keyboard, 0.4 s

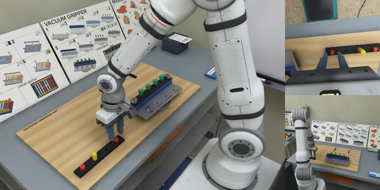R -87 620 607, 0 100 0, -63 0 -77, 32. Base. Camera 680, 0 60 80, 100 -1 0

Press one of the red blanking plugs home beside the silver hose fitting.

> d1 f14
